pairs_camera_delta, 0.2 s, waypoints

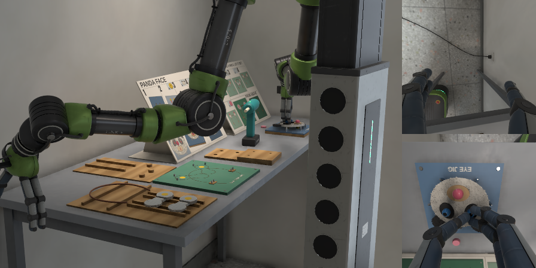R 356 -65 2219, 0 97 22, -37 21 -91, 0, tips 0 -7 144, 12 11 146, -12 5 146. L -404 170 1171, -17 97 19, -81 -24 53, 126, tips 0 75 145, 12 -74 147, -12 -74 147. Base. Camera 495, 0 -97 -23

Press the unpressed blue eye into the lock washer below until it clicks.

R: position x=+0 y=+2 z=+0 thumb thumb_x=+0 thumb_y=+4 thumb_z=-1 index index_x=+0 index_y=-5 index_z=-2 middle middle_x=+0 middle_y=-2 middle_z=-1 | L: position x=+0 y=+0 z=+0 rotation rx=+0.0 ry=+0.0 rz=+0.0 | base forward=+0 left=+0 turn_left=+0.0
